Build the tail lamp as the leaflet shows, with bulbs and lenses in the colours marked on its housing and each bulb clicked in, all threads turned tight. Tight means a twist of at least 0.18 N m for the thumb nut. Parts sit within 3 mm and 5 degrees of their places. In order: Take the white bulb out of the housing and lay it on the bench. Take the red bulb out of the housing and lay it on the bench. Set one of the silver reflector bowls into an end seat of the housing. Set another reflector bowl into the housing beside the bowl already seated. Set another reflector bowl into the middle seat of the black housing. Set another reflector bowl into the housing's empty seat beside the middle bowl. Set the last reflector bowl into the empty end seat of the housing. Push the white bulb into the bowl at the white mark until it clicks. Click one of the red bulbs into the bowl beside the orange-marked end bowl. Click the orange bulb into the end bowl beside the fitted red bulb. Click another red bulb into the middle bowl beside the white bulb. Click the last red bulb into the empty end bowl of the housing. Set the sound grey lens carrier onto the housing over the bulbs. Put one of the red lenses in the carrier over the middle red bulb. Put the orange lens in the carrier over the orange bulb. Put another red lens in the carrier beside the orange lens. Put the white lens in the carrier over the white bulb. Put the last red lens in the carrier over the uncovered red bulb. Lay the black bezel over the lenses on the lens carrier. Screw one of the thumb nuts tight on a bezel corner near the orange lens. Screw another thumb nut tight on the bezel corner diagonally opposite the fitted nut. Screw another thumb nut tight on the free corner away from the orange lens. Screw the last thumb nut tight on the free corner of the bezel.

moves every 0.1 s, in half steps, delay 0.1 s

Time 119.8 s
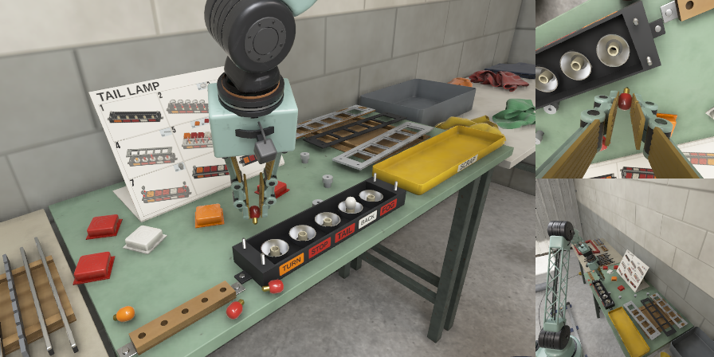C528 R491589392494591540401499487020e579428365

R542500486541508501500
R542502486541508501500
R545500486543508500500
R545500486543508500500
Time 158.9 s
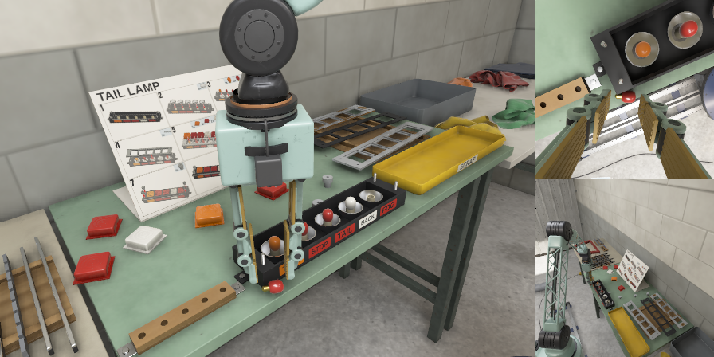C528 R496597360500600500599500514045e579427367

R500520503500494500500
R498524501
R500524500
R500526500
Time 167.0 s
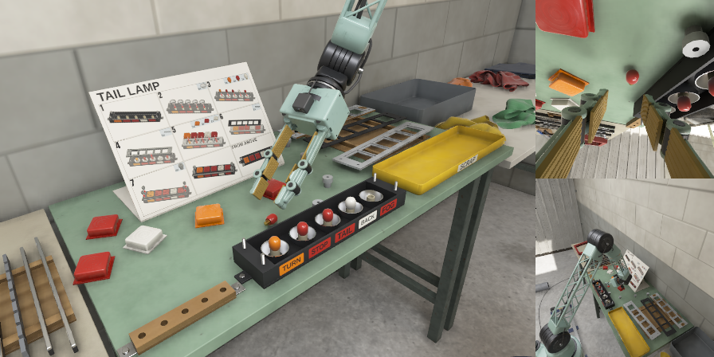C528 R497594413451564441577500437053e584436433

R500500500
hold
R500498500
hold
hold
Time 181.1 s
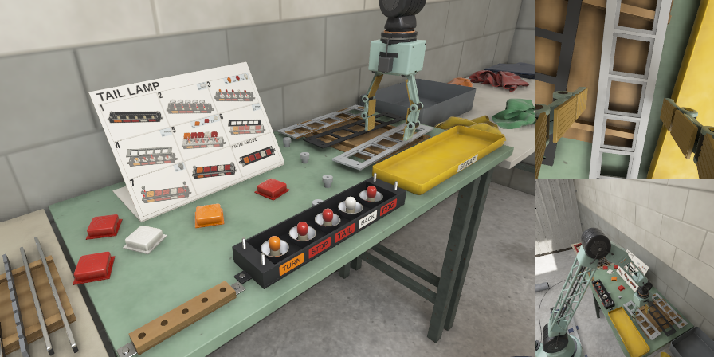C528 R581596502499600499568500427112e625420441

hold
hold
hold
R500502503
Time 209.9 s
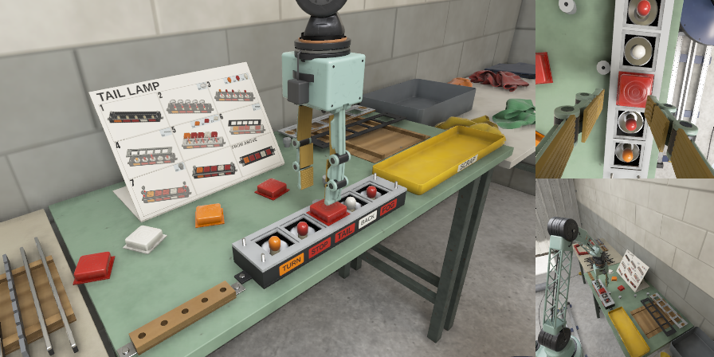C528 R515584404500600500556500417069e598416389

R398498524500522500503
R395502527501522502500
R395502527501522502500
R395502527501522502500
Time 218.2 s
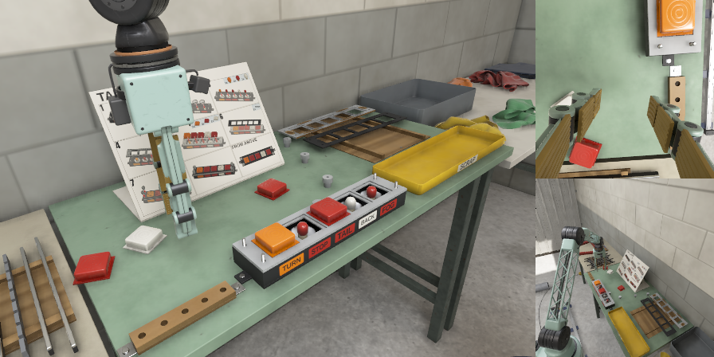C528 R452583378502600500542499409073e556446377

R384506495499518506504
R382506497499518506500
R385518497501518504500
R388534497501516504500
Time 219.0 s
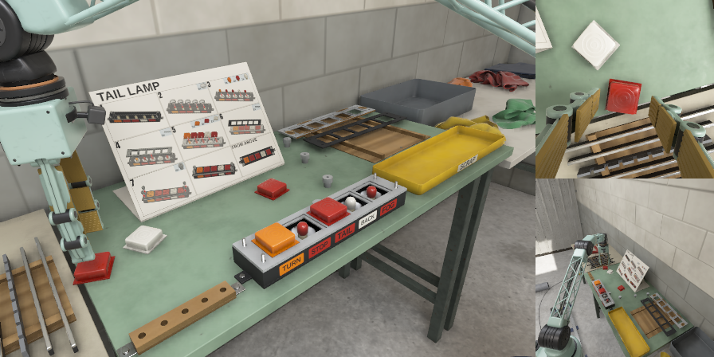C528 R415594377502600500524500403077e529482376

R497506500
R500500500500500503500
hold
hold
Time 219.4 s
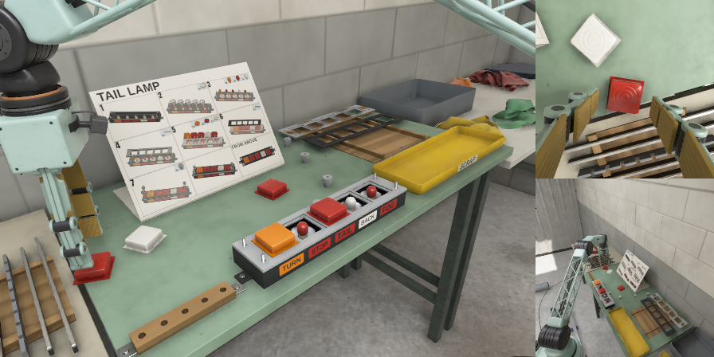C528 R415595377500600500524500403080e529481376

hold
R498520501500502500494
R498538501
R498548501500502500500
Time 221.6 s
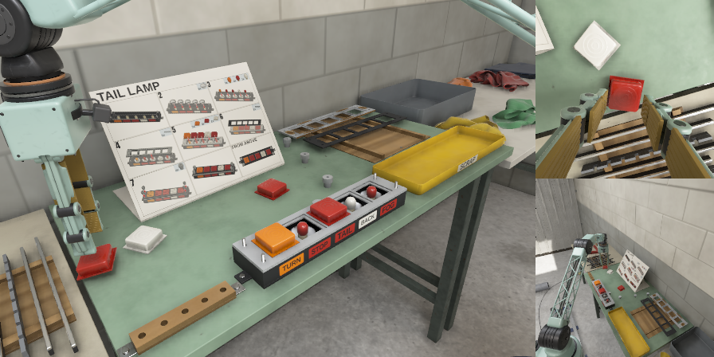C528 R420584378499600500525500403049e534473376

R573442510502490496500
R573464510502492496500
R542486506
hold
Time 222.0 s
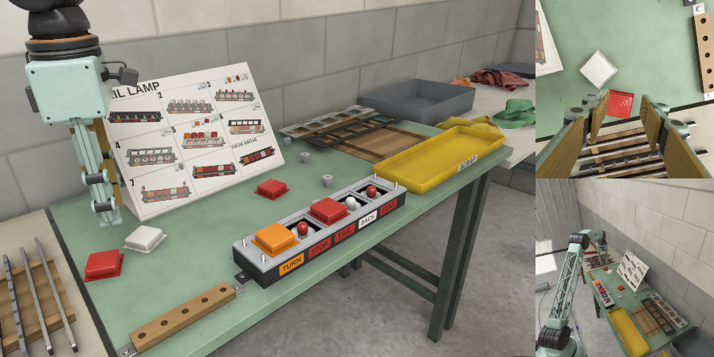C528 R431577379499600501529501404049e545459377

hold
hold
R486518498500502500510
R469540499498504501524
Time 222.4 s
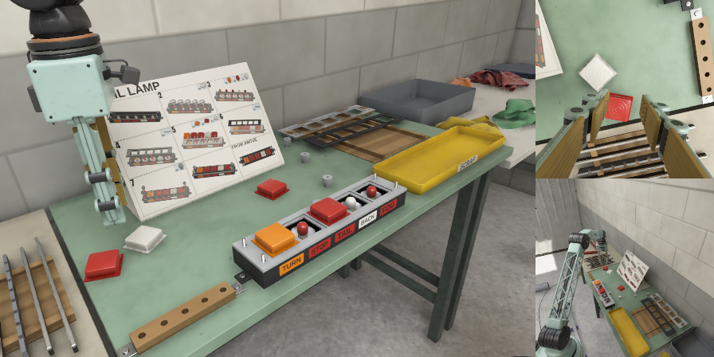C528 R430578379500600501529501404049e543461377

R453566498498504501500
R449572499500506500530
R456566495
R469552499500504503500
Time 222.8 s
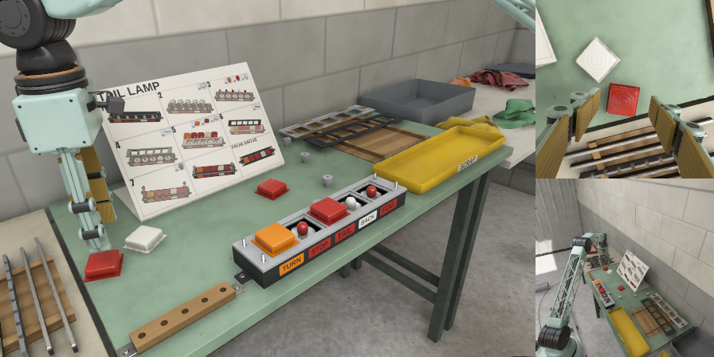C528 R420592378502600501525500403080e533475377

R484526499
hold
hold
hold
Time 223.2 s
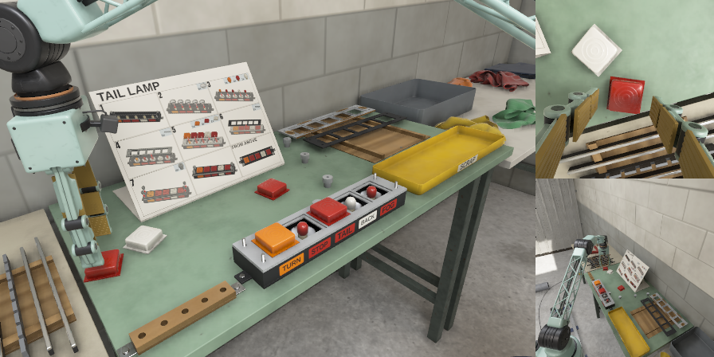C528 R418595378500600500524500403080e531477377

R500520500500500500494
R500538500
R499546498
R502534499
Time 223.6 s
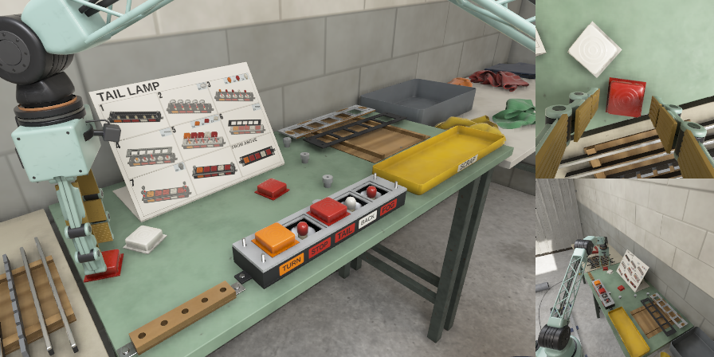C528 R418602378501600500524500403074e530480377

R502518499
R500508500
hold
R498500501498500501475
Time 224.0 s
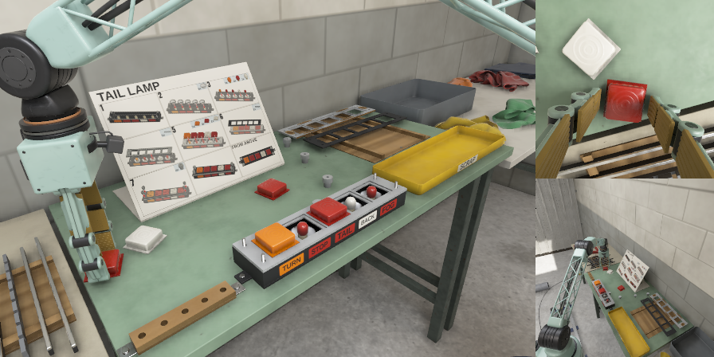C528 R418604378500600500524500403074e530480377

hold
hold
hold
hold
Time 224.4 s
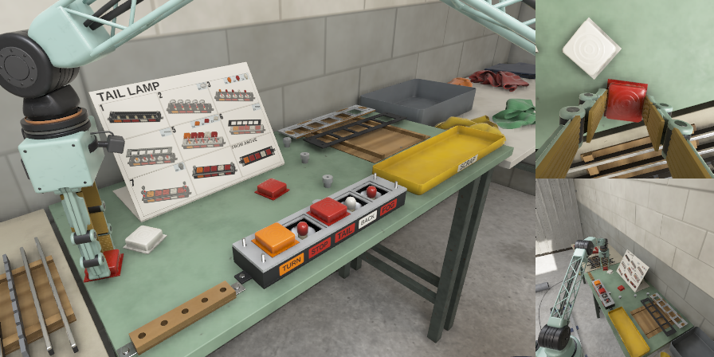C528 R418604378500600500524500403053e530480377

hold
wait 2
R502470499
R504440499500498500500
R513414500
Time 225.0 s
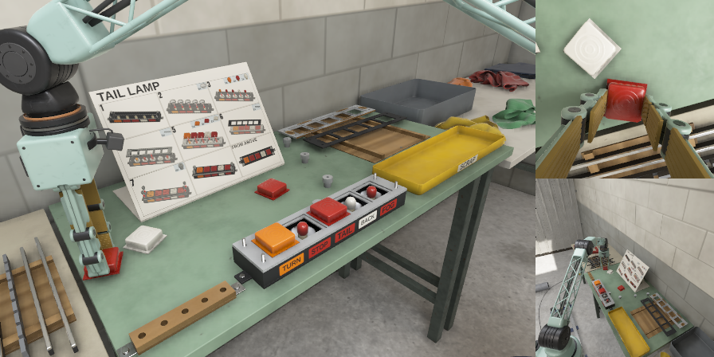C528 R419598378499600500525500403053e531477377

R522416503502496499500
R542418506502494496500
R562424509502492496500
R584448512502490496500
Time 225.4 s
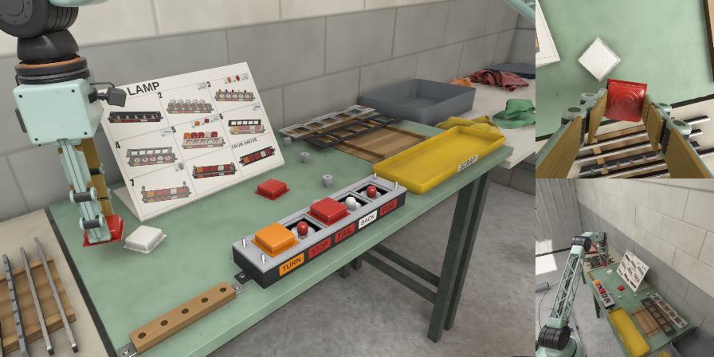C528 R429580380499600501529501404053e541464377

R602468513502488496500
R614486514502486496500
R616494515504484495500
R616498515504484495500
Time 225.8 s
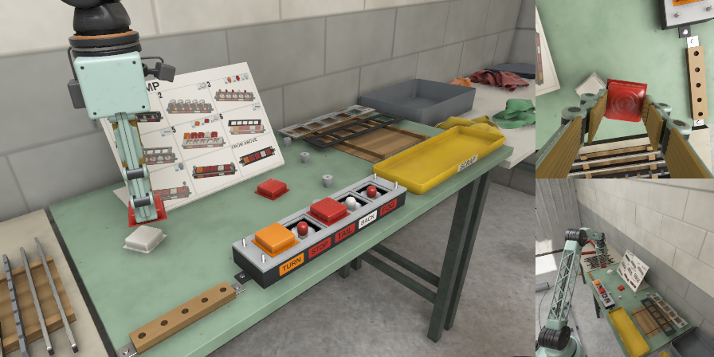C528 R449577382499600502538503408053e558444378

R616500515504486492500
R618500516504486492500
R616500515502484493500
R618500513504484495500
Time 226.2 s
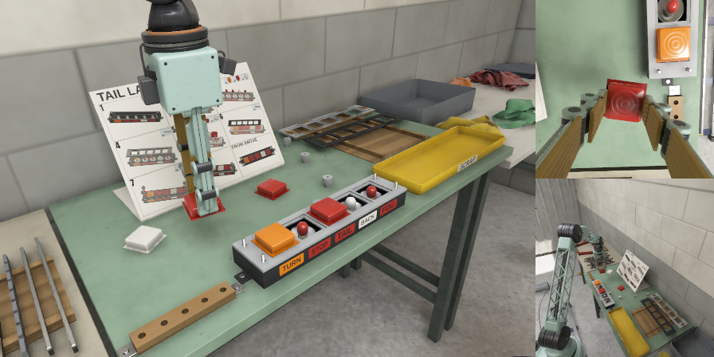C528 R476577386499600505549505413053e574431379

R616500515504486495500
R616500515504486495500
R615502516504486495500
R609520515504486495500
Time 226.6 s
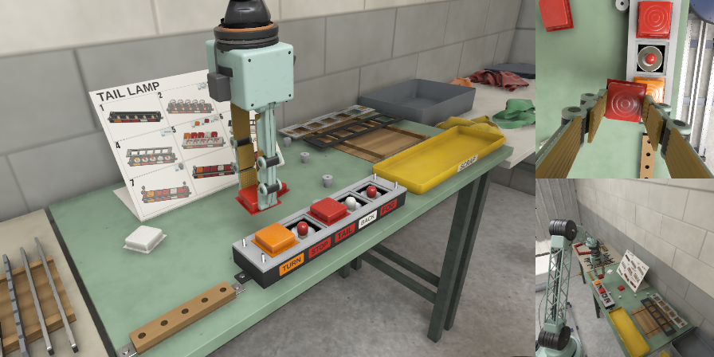C528 R497577389499600507557506418053e591420379

R595542513502488493500
R562560509502492493500
R528562504
R506544501
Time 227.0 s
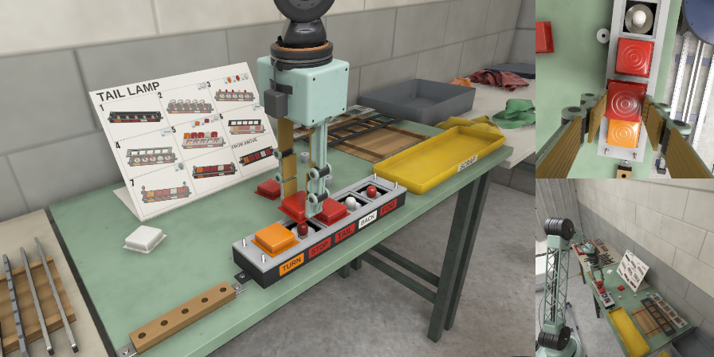C528 R511588391500600508562507422053e593418380

R500518500
hold
hold
R500506500
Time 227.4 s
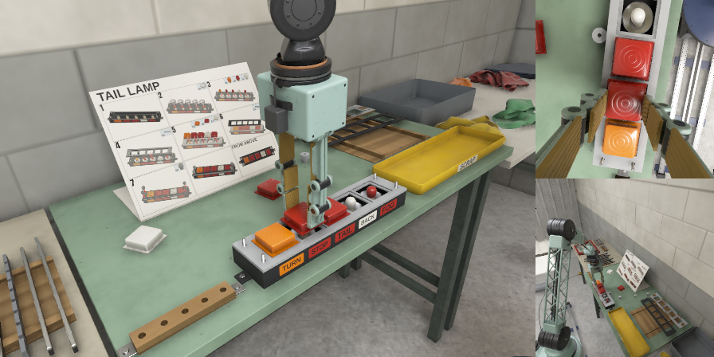C528 R511590391501600509562506422053e591420379

R500512500500498500500
R500516500
R500514500
R499510496
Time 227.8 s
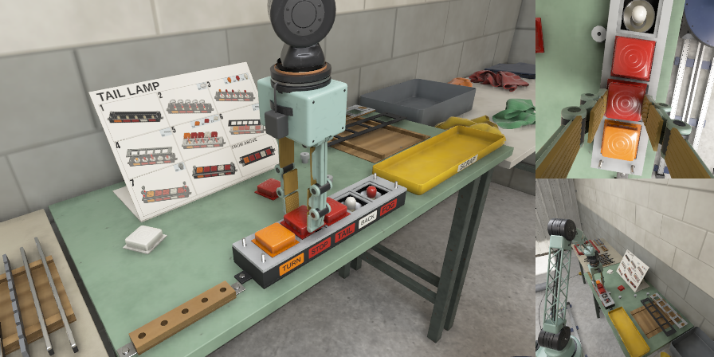C528 R511593391501600509563506422053e589421380

R500506493
R501508494496500501500
R502510499491500502500
R501512504488500501500
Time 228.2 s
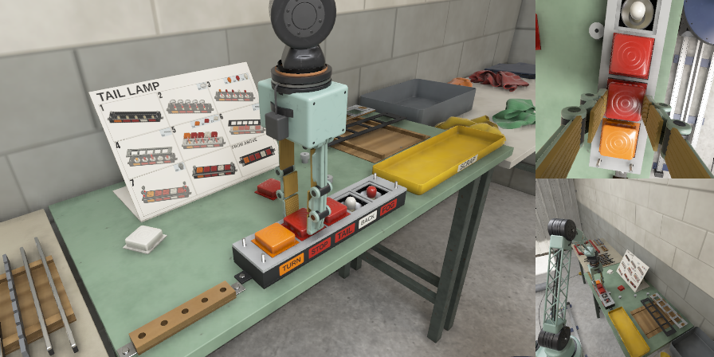C528 R511593390500600504563504422053e590420381

R501510504490500500500
R502508506
R501508504
hold
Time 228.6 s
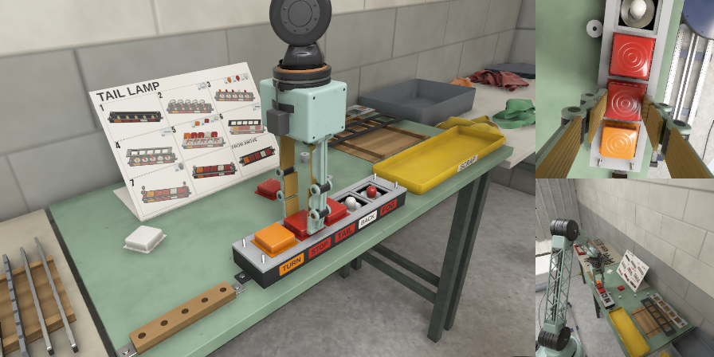C528 R511593391500600500563500422053e589421383

hold
hold
R500496500510500500500
R500484500519500498500
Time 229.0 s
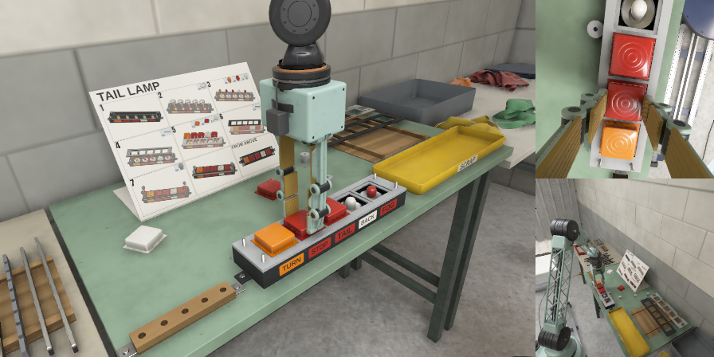C528 R511593391500600501563501422053e589421383

R502482499
R501492502
R501504502
R500508500
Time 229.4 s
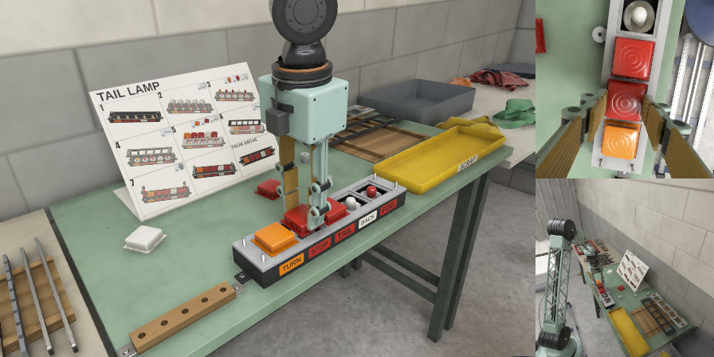C528 R511591391501600508563506422053e590420380

R499508496
R498504491
R499502496497500500500
R500504500491500502500
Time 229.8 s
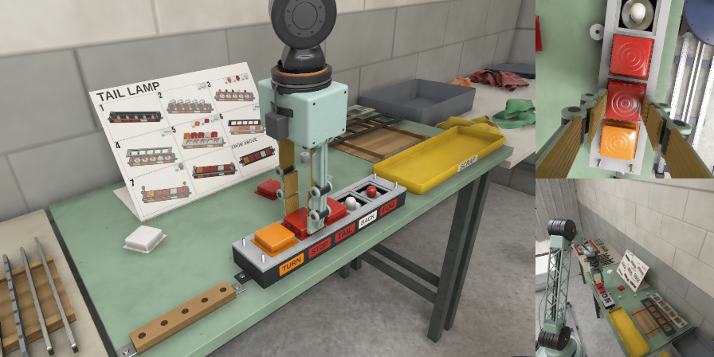C528 R511592390501600508563506422053e589420379

R501506504487500502500
R501504504487500502500
R499504506
R500502503497500500500
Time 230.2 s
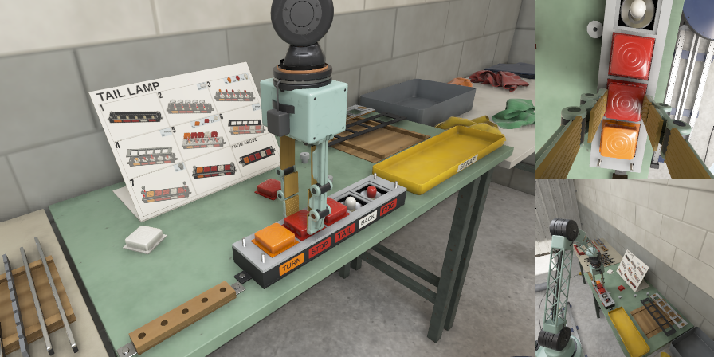C528 R511593391500600500563500422053e589421383

hold
hold
R500502500500500500511
hold
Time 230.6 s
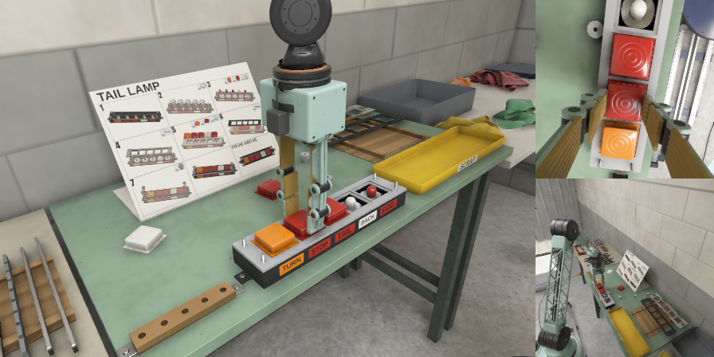C528 R511593391500600500563500422055e589421383

hold
hold
R498496501
R496474501
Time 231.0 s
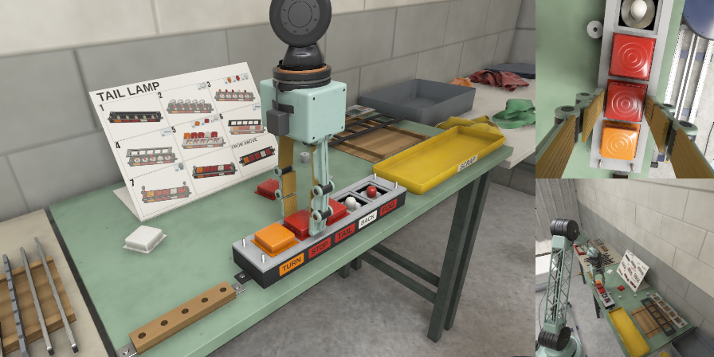C528 R511593391500600500563500422064e589421383

R488450501500498500500
R460446503500492500500
R426460506500486500504
R403480508499482498500
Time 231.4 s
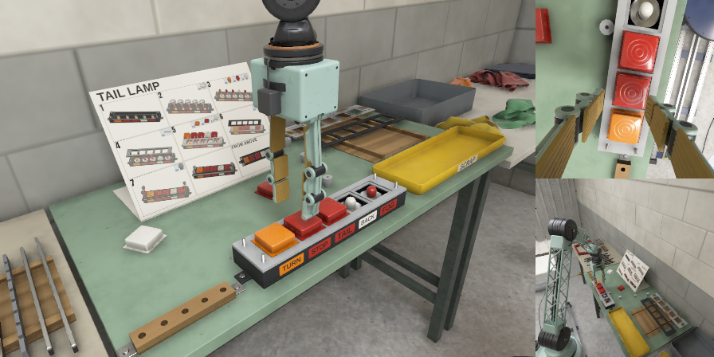C528 R503584392500600500567500425064e590420383

R393492508500480500506
R387502510500478500500
R388504507501478502503
R389502509501478504500
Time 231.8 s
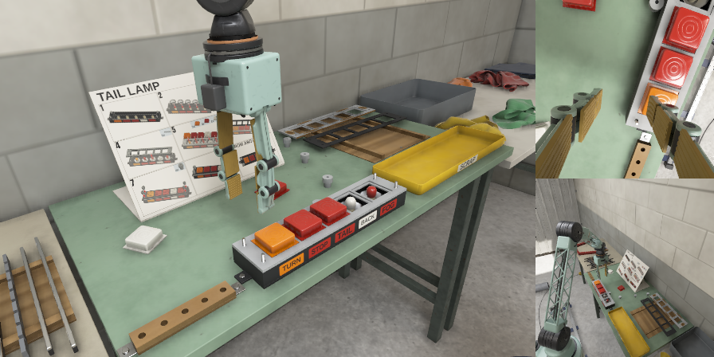C528 R481583393502600500577498436073e575430384

R389502509501480504500
R387502510501480504500
R386504508501478504504
R388506507499478506500
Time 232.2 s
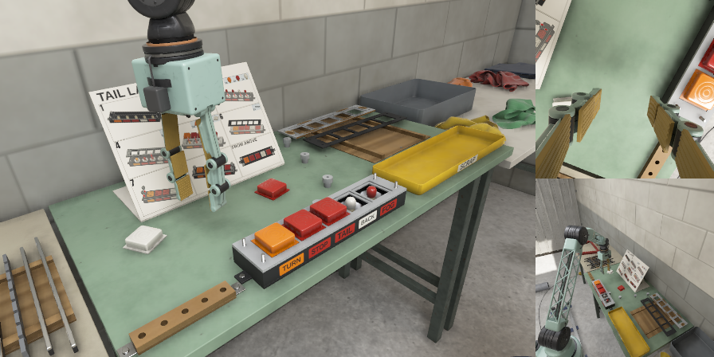C528 R455582395502600500587498451077e560442385

R389512509499480506500
R393530508501480504500
R405546507501482504500
R432560503501488504500
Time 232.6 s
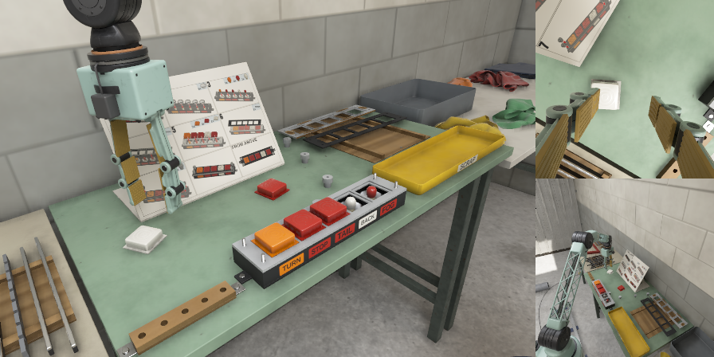C528 R437587397502600500592498462077e544460387

R464558502499494506503
R484536499500496507500
hold
hold
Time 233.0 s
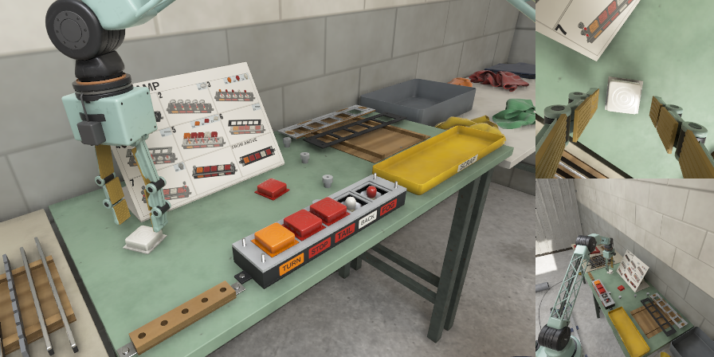C528 R432595397501600500594499465080e540466387

hold
hold
R500502500
hold
hold
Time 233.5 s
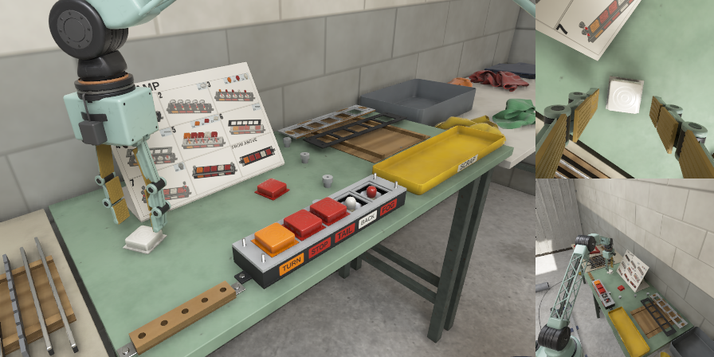C528 R432595397500600500594500465080e540465387

R500520500500500500494
R498538501
R498546501
R500536500
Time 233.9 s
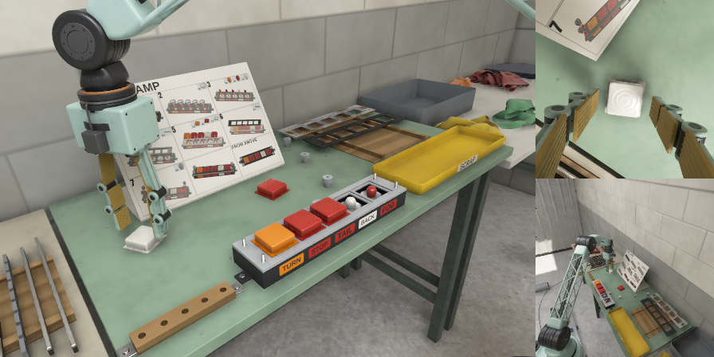C528 R432602397500600500594500465074e538467387

R500518500
R500508500
hold
R500500500500500500475
